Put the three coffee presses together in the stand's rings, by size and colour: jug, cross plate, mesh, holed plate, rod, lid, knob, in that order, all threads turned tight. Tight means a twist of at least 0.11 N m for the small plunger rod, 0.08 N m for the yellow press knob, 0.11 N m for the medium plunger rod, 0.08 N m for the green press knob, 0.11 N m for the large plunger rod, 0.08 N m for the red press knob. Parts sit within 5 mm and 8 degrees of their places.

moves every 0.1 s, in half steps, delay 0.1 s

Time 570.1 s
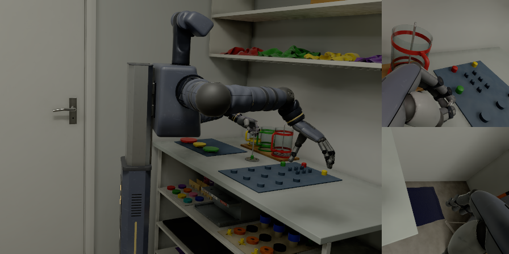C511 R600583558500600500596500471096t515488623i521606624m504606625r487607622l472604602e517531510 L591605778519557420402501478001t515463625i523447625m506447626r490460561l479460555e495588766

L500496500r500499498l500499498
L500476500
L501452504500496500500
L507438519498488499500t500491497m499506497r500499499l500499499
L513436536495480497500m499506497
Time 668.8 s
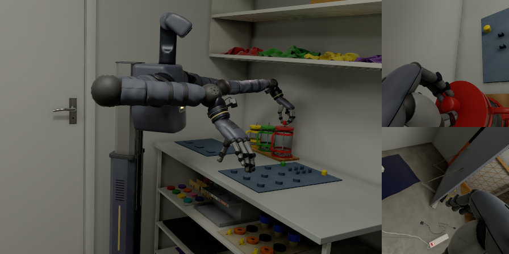C511 R539583542500600500575500433096t515488623i521606624m504606625r487607622l472604602e443532533 L636590797501600500415500552018t515471624i524437625m506438625r490457556l478458551e543547786

Lt500502500i500498500m500498500
L500498500500494500500t500503500i500497500m500497500
L500498500500466500500t500504500i500496500m500496500
L498500500500436500500t500504500i500496500m500494500r500502502l500501502
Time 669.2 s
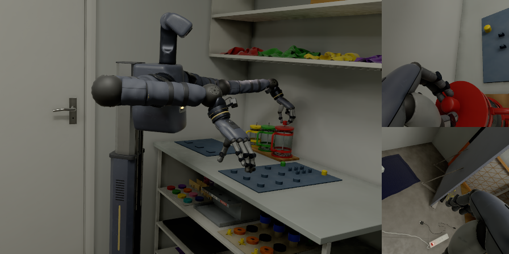C511 R539583542500600500575500433096t515488623i521606624m504606625r487607622l472604602e443532533 L636590797500600501414500551023t515474624i524435625m506436626r490457556l478458551e543547787

L498502500500422500500t500502500i500497500r500501504l500501503
L500500498498418499500i500498500r500502507l501502506e462484523
L501500498498416499500l501501503
L501502498500414500500r500500504
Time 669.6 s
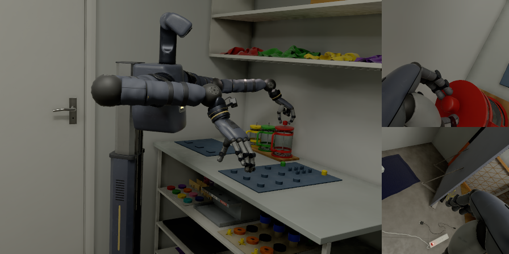C511 R539582542500600500575500433096t515488623i521606624m504606625r487607622l472604602e443532533 L636590798500600501400500500031t515477624i524431625m506430626r490458560l478460554e533545793

L502502500500412500500r500500502l500500502
L502498500500406500500r500500502
L500498502500398500500r500500502
L500500502500390500500r500500502l500500502
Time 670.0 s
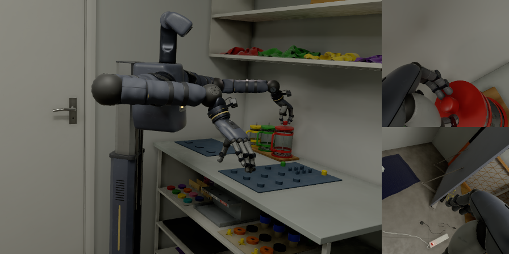C511 R539583542500600500575500433096t515488623i521606624m504606625r487607622l472604602e443531533 L636590797500600500421500438032t515477624i524431625m506430626r490459564l478460557e536546791

L502500500500388500500r500501501
L501500498500402502500r500501501
L499500496500444502500
L498500499500480502500l501501501
